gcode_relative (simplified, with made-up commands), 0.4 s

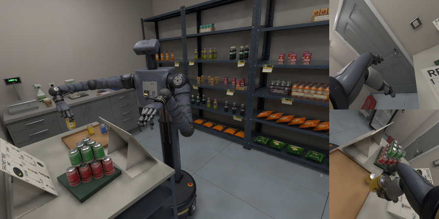R 482 -466 258, 0 -1 -100, 29 96 -1, 45, tips 15 16 124, 24 77 125, 6 76 125, -10 42 56, -22 42 51. L 538 224 328, 57 0 -82, -82 0 -57, 96, tips 15 12 123, 21 -106 124, 4 -106 125, -13 -107 122, -28 -104 102. Base. Camera 1188 694 694, -82 -45 -34, -45 89 -9

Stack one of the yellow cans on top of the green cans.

T1 G91 G1 X43.7 Y109.6 Z34.0 A-0.2 B-0.1 C-30.2 S30.7
T1 M100 (ring) -0.4 0.7 -1.0
